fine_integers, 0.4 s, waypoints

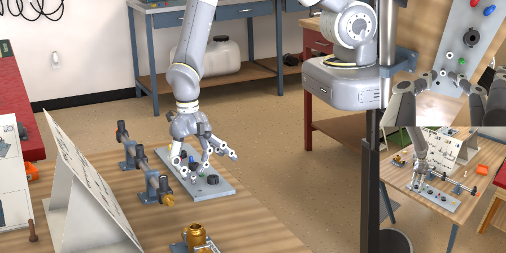R 486 -78 55, 0 0 -100, -93 -37 0, 24, tips 0 -25 176, 30 123 159, 0 22 178, -30 125 157. Base. Camera 786 1535 735, -17 -93 -32, -98 21 -7
48561,-7799,5536,26005,-17625,-40,2363,0,-2492,17628,3034,12276,15879,0,2201,17848,-3034,12455,15671,0,0,0

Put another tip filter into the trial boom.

48522,-7838,4470,26006,-17644,-31,2390,0,-2474,17629,3034,12463,15720,0,2292,17846,-3034,12425,15679,26,0,0
